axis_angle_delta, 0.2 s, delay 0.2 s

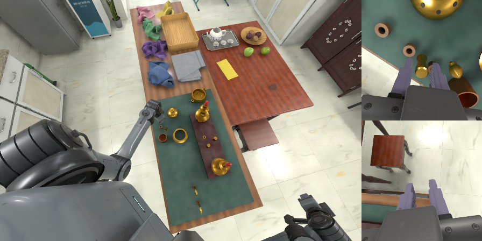R 509 -403 316, 54 -17 -82, -29 -96 0, 26. L 341 401 72, 0 0 -100, -1 -100 0, 33. Base. Camera 199 40 977, 25 26 -93, 72 -70 0

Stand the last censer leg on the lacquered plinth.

right position: 0.0 0.0 0.0
left position: 0.0 0.0 0.0; rotation: 0.45 -0.76 -0.47 0.1; gripper: 0.0
base: 0.0 0.0 0.0
